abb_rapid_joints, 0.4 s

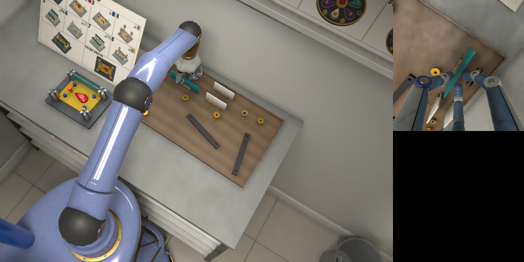R joints -11 61 -9 52 9 67 5, 679 79 914, 0 0 -100, 100 -3 0, 20, tips 0 -18 146, 15 9 146, -16 9 147. Torso joints 563. Base. Camera 39 -266 2079, 38 15 -91, 53 -85 7
MoveAbsJ [-11.2,60.7,-9.0,52.5,8.6,67.2,5.2], vmax, fine, tool0;
g_MoveTo 20.3;
Set_thumb [0.0,-18.1,146.4];
Set_index [15.5,8.8,146.1];
Set_middle [-16.0,9.2,146.7];
Set_torso [563.2];
Set_base [0.0,0.0,0.0];

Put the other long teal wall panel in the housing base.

MoveAbsJ [-11.2,61.4,-8.9,53.1,8.6,65.6,5.2], vmax, fine, tool0;
g_MoveTo 20.4;
Set_thumb [0.0,-18.2,146.4];
Set_index [16.3,9.2,146.5];
Set_middle [-16.1,9.2,146.7];
Set_base [-0.1,-0.1,0.0];
